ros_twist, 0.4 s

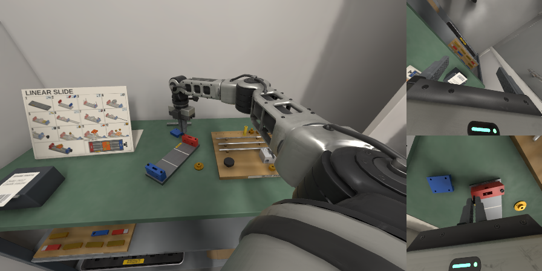R 566 -359 84, -1 1 -100, -96 -28 0, 7. L 420 262 301, 0 0 -100, 0 100 0, 110. Base. Head -43 36. Camera 104 -60 442, 59 -55 -59, -68 -73 0

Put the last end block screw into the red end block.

right_twist: {linear: {x: 0.000, y: 0.000, z: -0.026}, angular: {x: 0.00, y: 0.00, z: 0.00}}
right_gripper: {position: 0.000}
left_twist: {linear: {x: 0.000, y: 0.000, z: 0.000}, angular: {x: 0.00, y: 0.00, z: 0.00}}
left_gripper: {position: 0.110}
cmd_vel: {linear: {x: 0.000, y: 0.000}, angular: {z: 0.000}}
head: {pan: 0.00, tilt: 0.00}
